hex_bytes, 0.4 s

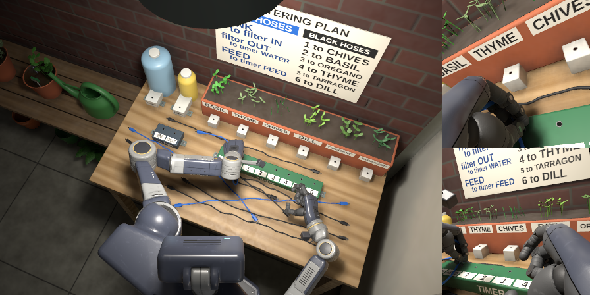R 222 1410 461, -67 52 53, 34 -43 84, 25, tips 16 19 106, 16 75 108, 7 44 74, -10 40 66, -21 39 60. L 49 1465 646, 8 99 8, -3 8 -100, 0, tips 17 -52 120, 24 -55 125, 5 -46 120, -10 -42 59, -21 -41 54. Base. Camera 2372, -1 91 42, 100 2 0

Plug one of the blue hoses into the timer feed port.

8007FD7FB800800800BAD8008008008008008008008008008008008008008008007F4816858800800800FFF8017EE7FF80080080080080080080080480C7FA80380E800800800
